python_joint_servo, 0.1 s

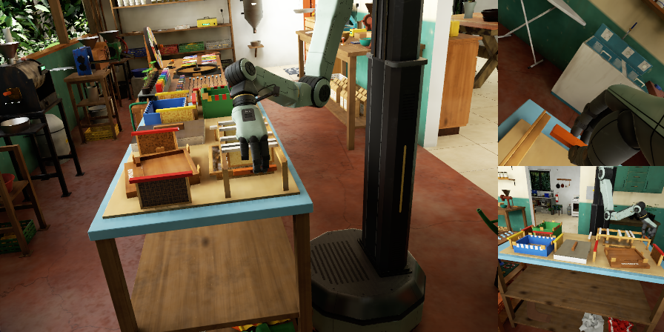R joints -38 18 99 28 -92 -45, 442 419 956, 0 0 -100, 0 100 0, 12, tips 20 39 148, 31 70 150, 8 70 149, -13 51 68. Torso joints 722. Base. Camera 537 1425 1403, -6 -91 -40, -99 10 -8
arm.servo_j([-0.660, 0.316, 1.736, 0.496, -1.614, -0.780])
arm.gripper.move(0.012)
arm.move_thumb(0.020, 0.039, 0.148)
arm.move_index(0.031, 0.070, 0.150)
arm.move_middle(0.008, 0.070, 0.149)
arm.move_ring(-0.013, 0.051, 0.068)
torso.move(0.722)
base.move(0.000, 0.000, 0.000)

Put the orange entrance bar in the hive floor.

arm.servo_j([-0.650, 0.349, 1.792, 0.493, -1.687, -0.725])
arm.gripper.move(0.000)
arm.move_thumb(0.021, 0.048, 0.146)
arm.move_index(0.029, 0.066, 0.148)
arm.move_middle(0.008, 0.067, 0.148)
